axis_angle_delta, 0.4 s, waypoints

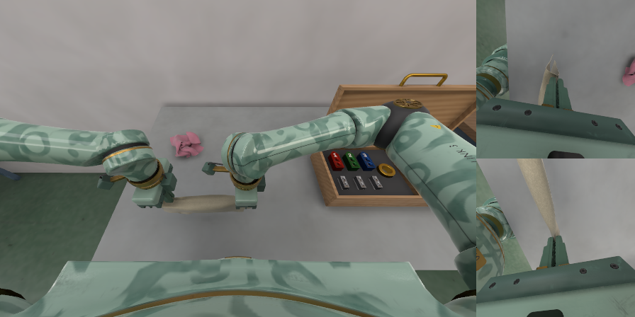R 295 -17 157, 1 -1 -100, 100 1 1, 3. L 296 198 158, 0 0 -100, 100 -1 0, 2. Base. Head 0 54. Camera 123 0 591, 58 0 -81, 0 -100 0

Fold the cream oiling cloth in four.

right position: 0.0 0.0 0.0; rotation: -0.32 0.92 0.21 0.3; gripper: 0.6
left position: 0.0 0.0 0.0; rotation: 0.39 0.89 0.24 0.1; gripper: 0.0
base: 0.0 0.0 0.0
head: -0.1 0.0
